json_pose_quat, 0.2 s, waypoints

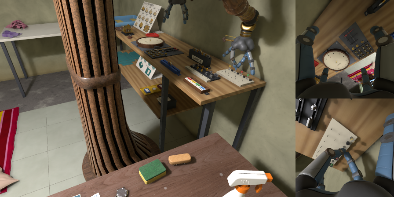R 720 -242 965, 0 0 -100, 97 -26 0, 0, tips 0 -9 180, 141 0 162, 0 10 180, -137 0 165. L 663 337 1145, 0 0 -100, 0 -100 0, 195, tips 0 110 179, 110 0 179, 0 -110 179, -110 0 179. Base. Camera -324 -927 1447, 42 72 -55, 87 -50 0
{"right": {"position": [0.720, -0.242, 0.965], "rotation": [0.002, -0.793, -0.610, -0.002], "gripper": 0.000, "thumb": [0.000, -0.009, 0.180], "index": [0.141, 0.000, 0.162], "middle": [0.000, 0.010, 0.180], "ring": [-0.137, 0.000, 0.165]}, "left": {"position": [0.663, 0.337, 1.145], "rotation": [0.001, -1.000, 0.000, 0.001], "gripper": 0.195, "thumb": [0.000, 0.110, 0.179], "index": [0.110, 0.000, 0.179], "middle": [0.000, -0.110, 0.179], "ring": [-0.110, 0.000, 0.179]}, "base": [0.000, 0.000, 0.000]}

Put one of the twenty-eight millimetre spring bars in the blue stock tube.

{"right": {"position": [0.720, -0.241, 0.966], "gripper": 0.010, "thumb": [0.000, -0.016, 0.179], "index": [0.142, 0.000, 0.161], "middle": [0.000, 0.016, 0.179], "ring": [-0.138, 0.000, 0.164]}, "left": {"rotation": [0.001, -1.000, 0.000, 0.000]}}
